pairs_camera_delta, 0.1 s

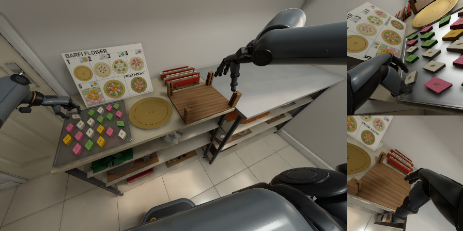R 222 -150 495, 0 67 74, -25 -72 65, 96, tips 17 -13 122, 29 106 123, 6 107 125, -18 107 121. L -547 -9 627, 0 67 74, -63 58 -52, 23, tips 17 -19 124, 26 -73 125, 6 -44 74, -13 -41 67. Camera 498, 0 -67 -74

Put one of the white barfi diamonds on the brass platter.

R: position x=+0 y=+0 z=+1 rotation rx=+0.0 ry=+0.1 rz=+0.1 | L: position x=+5 y=+5 z=+8 rotation rx=+0.0 ry=+0.3 rz=+0.4 grip=-1 thumb thumb_x=+0 thumb_y=+1 thumb_z=+0 index index_x=+0 index_y=+0 index_z=+0 middle middle_x=+0 middle_y=+0 middle_z=+0 ring ring_x=+0 ring_y=+0 ring_z=+0
